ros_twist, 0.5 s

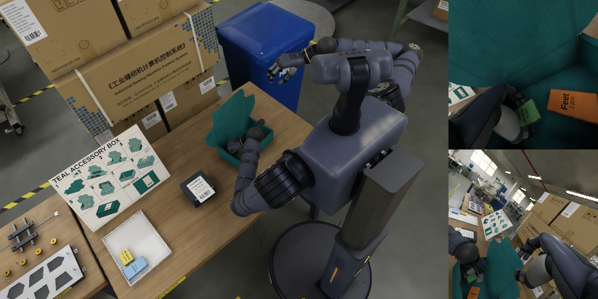R 469 -141 1181, 28 41 -87, 50 71 50, 25, tips 15 27 124, 24 67 125, 6 67 125, -10 40 66, -22 39 60. L 528 53 817, 0 0 -100, -92 -39 0, 46, tips 15 -15 124, 24 -76 125, 6 -76 125, -10 -42 56, -22 -42 51. Base. Camera -263 525 2047, 55 -28 -79, -60 -79 -14

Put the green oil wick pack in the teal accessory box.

right_twist: {linear: {x: 0.000, y: 0.000, z: 0.000}, angular: {x: 0.00, y: 0.00, z: 0.00}}
right_gripper: {position: 0.026}
right_thumb: {thumb_x: 0.000, thumb_y: 0.000, thumb_z: 0.000}
right_index: {index_x: 0.000, index_y: 0.000, index_z: 0.000}
right_middle: {middle_x: 0.000, middle_y: 0.000, middle_z: 0.000}
right_ring: {ring_x: 0.000, ring_y: 0.000, ring_z: 0.000}
right_little: {little_x: 0.000, little_y: 0.000, little_z: 0.000}
left_twist: {linear: {x: 0.000, y: 0.000, z: 0.000}, angular: {x: 0.00, y: 0.00, z: 0.00}}
left_gripper: {position: 0.062}
left_thumb: {thumb_x: 0.000, thumb_y: 0.010, thumb_z: 0.000}
left_index: {index_x: 0.000, index_y: -0.014, index_z: 0.000}
left_middle: {middle_x: 0.000, middle_y: -0.011, middle_z: 0.000}
left_ring: {ring_x: 0.001, ring_y: 0.001, ring_z: 0.011}
left_little: {little_x: 0.000, little_y: 0.006, little_z: 0.016}
cmd_vel: {linear: {x: 0.000, y: 0.000}, angular: {z: 0.000}}
